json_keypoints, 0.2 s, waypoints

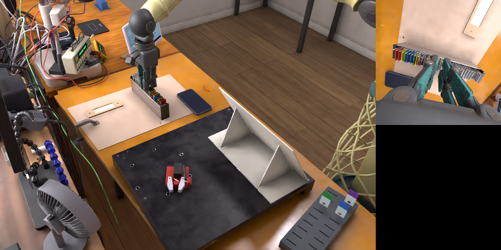R 630 -708 98, 0 0 -100, -5 -100 0, 12. Base. Camera 1157 195 824, -46 -59 -67, -78 62 -1
{"arm": {"points": [629.8, -707.7, 218.4, 630.9, -691.7, 98.4, 629.1, -723.7, 98.4]}, "base": [0.0, 0.0, 0.000]}

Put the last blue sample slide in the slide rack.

{"arm": {"points": [629.7, -707.8, 218.5, 630.9, -691.9, 98.5, 629.1, -723.9, 98.5]}, "base": [0.1, 0.1, 0.000]}
